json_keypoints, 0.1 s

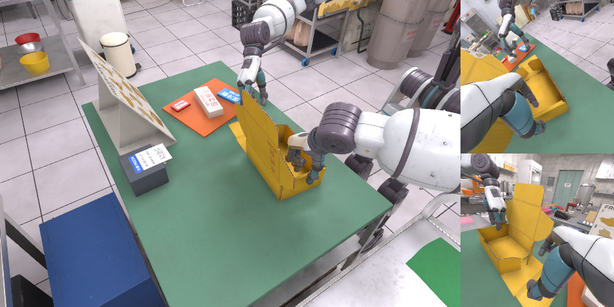R 571 -262 104, -1 44 -90, 91 39 18, 41, tips 22 15 150, 22 99 147, 9 55 93. L 623 43 90, 2 15 -99, 6 99 15, 21, tips 21 -29 153, 22 -86 155, 9 -54 94. Base. Camera 1068 398 731, -35 -60 -72, -86 52 -1
{"right": {"points": [572.6, -314.3, 211.6, 543.3, -273.4, 98.4, 598.8, -249.8, 109.2], "thumb": [22.2, 15.1, 149.8], "index": [21.8, 99.0, 147.3], "middle": [8.8, 54.6, 93.2]}, "left": {"points": [620.4, 24.9, 208.6, 623.7, 62.7, 93.0, 621.3, 22.5, 86.9], "thumb": [21.4, -29.1, 153.0], "index": [22.3, -86.2, 154.9], "middle": [8.7, -54.2, 93.8]}, "base": [0.0, 0.0, 0.000]}

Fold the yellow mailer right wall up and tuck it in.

{"right": {"points": [577.6, -314.1, 209.9, 552.8, -280.6, 94.4, 595.4, -253.2, 104.8], "thumb": [21.6, 18.2, 152.1], "index": [22.3, 93.6, 144.6], "middle": [8.8, 54.6, 91.7]}, "left": {"points": [614.8, 26.9, 239.3, 617.7, 54.7, 120.8, 618.6, 13.8, 118.3], "thumb": [21.5, -29.2, 153.0], "index": [22.4, -85.6, 154.2], "middle": [8.8, -54.1, 93.4]}, "base": [0.0, -0.1, 0.000]}
